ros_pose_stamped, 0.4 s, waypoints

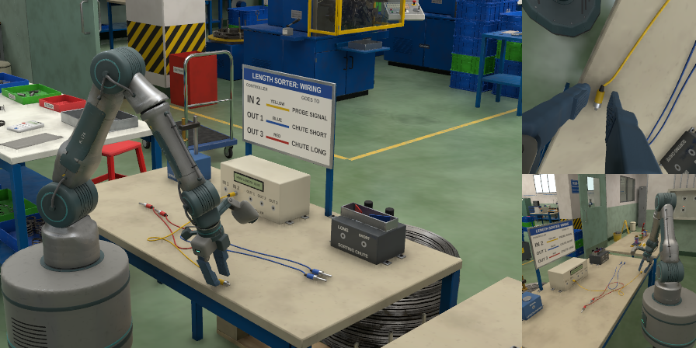R 138 -414 852, 32 -6 -94, 93 -18 33, 31. Base. Camera -1452 -1263 1735, 86 40 -32, 42 -91 1
pose: {position: {x: 0.1382, y: -0.4144, z: 0.8525}, orientation: {x: 0.760, y: 0.628, z: 0.106, w: 0.130}}
gripper: {position: 0.0312}
base: {forward: 0.0000, left: 0.0000, turn_left: 0.000}

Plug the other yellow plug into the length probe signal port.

pose: {position: {x: 0.1381, y: -0.4135, z: 0.8372}, orientation: {x: 0.761, y: 0.626, z: 0.105, w: 0.134}}
gripper: {position: 0.0201}
base: {forward: 0.0002, left: 0.0000, turn_left: 0.000}
